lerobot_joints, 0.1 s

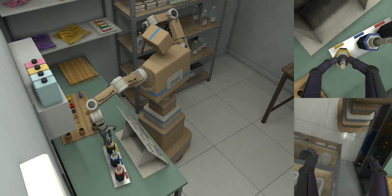R joints 144 18 -97 108 -84 48 90, 314 -146 238, 0 0 -100, 0 100 0, 126, tips 0 -74 146, 0 74 147. L joints 40 132 -92 65 -76 45 -27, -130 696 121, -17 -13 -98, -62 78 0, 23, tips 0 20 146, 0 -20 146. Torso joints 348. Base. Camera -976 1237 1400, 50 -53 -68, -73 -68 -1
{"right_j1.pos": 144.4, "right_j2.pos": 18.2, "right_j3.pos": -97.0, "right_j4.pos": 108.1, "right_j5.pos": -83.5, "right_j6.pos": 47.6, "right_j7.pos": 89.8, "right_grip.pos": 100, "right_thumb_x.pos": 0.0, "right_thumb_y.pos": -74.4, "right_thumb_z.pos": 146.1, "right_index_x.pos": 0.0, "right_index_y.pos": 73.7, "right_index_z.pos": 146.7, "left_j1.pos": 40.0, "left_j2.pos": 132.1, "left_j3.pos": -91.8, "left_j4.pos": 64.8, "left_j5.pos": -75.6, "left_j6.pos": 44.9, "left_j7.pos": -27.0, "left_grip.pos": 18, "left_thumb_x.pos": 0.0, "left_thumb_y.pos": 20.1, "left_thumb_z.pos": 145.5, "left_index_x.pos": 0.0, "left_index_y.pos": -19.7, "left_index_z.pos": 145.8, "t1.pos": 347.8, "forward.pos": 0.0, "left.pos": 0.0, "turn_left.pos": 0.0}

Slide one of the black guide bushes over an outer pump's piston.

{"right_j1.pos": 144.3, "right_j2.pos": 18.2, "right_j3.pos": -97.0, "right_j4.pos": 108.2, "right_j5.pos": -83.5, "right_j6.pos": 47.5, "right_j7.pos": 89.8, "right_grip.pos": 100, "right_thumb_x.pos": 0.0, "right_thumb_y.pos": -74.4, "right_thumb_z.pos": 146.1, "right_index_x.pos": 0.0, "right_index_y.pos": 73.6, "right_index_z.pos": 146.8, "left_j1.pos": 39.0, "left_j2.pos": 132.4, "left_j3.pos": -92.5, "left_j4.pos": 65.8, "left_j5.pos": -73.5, "left_j6.pos": 45.8, "left_j7.pos": -25.6, "left_grip.pos": 20, "left_thumb_x.pos": 0.0, "left_thumb_y.pos": 22.1, "left_thumb_z.pos": 145.5, "left_index_x.pos": 0.0, "left_index_y.pos": -21.7, "left_index_z.pos": 145.8, "t1.pos": 348.3, "forward.pos": 0.1, "left.pos": 0.0, "turn_left.pos": 0.0}
